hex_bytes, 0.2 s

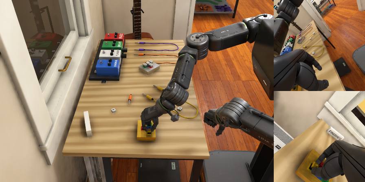R 39 757 686, 0 100 0, -100 0 3, 3, tips 13 27 105, 13 49 106, 6 37 54, -9 35 48, -18 35 44. L 275 675 609, 0 100 0, 14 0 -99, 15, tips 13 -20 104, 13 -59 106, 5 -36 63, -8 -34 55, -18 -33 50. Base. Camera 801, -1 63 78, 100 1 0

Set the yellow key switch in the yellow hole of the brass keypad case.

80380082B800800800FE2800800800800800800800800800800800800800800800800800800800800800CFD800800800800800800800800800800800800800800800800800800
